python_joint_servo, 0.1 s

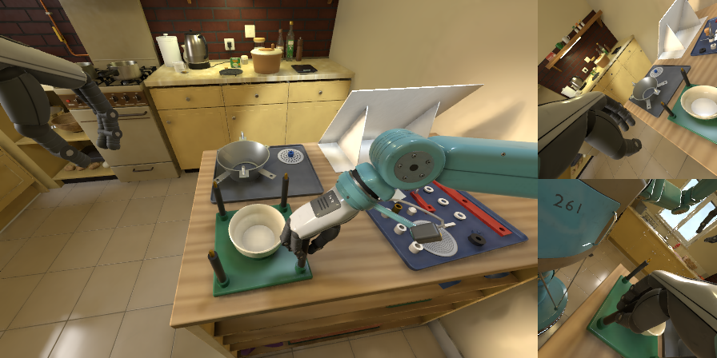R joints 105 46 -92 126 108 -52 -25, 358 -60 959, -1 4 -100, -17 98 4, 5, tips 15 35 124, 24 53 125, 6 58 125. L joints 133 65 -71 131 100 -98 60, 383 238 1162, 0 0 -100, -99 14 0, 25, tips 15 -27 124, 23 -66 126, 6 -67 125. Torso joints 240. Base. Camera 180 3 1300, 74 2 -67, 3 -100 0
right.servo_j([1.835, 0.801, -1.611, 2.205, 1.893, -0.913, -0.434])
right.gripper.move(0.005)
right.move_thumb(0.015, 0.035, 0.124)
right.move_index(0.024, 0.053, 0.125)
right.move_middle(0.006, 0.058, 0.125)
left.servo_j([2.320, 1.139, -1.248, 2.280, 1.745, -1.708, 1.039])
left.gripper.move(0.025)
left.move_thumb(0.015, -0.027, 0.124)
left.move_index(0.023, -0.066, 0.126)
left.move_middle(0.006, -0.067, 0.125)
torso.move(0.240)
base.move(0.000, 0.000, 0.000)

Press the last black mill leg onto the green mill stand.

right.servo_j([1.820, 0.800, -1.620, 2.204, 1.875, -0.903, -0.438])
right.gripper.move(0.000)
right.move_thumb(0.017, 0.060, 0.114)
right.move_index(0.021, 0.043, 0.121)
right.move_middle(0.005, 0.044, 0.119)
left.servo_j([2.319, 1.138, -1.248, 2.279, 1.744, -1.707, 1.039])
left.move_thumb(0.015, -0.026, 0.125)
